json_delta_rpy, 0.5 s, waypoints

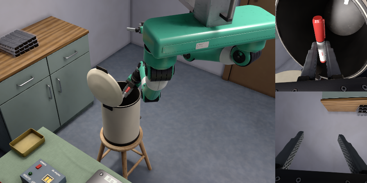R 693 72 1100, 90 29 -32, -30 95 1, 80. L 446 214 796, 24 41 -88, -60 -65 -47, 16. Base. Camera -887 601 1945, 73 -26 -63, -32 -95 2

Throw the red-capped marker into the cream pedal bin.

{"right": {"position": {"x": 0.5, "y": 1.2, "z": -0.2}, "rotation": {"roll": 0.0, "pitch": 0.0, "yaw": -0.1}}, "left": {"position": {"x": 15.3, "y": 32.8, "z": -76.0}, "rotation": {"roll": -9.1, "pitch": 1.7, "yaw": 1.4}, "grip": 0.42}, "base": {"forward": 0.1, "left": 0.0, "turn_left": 0.0}}
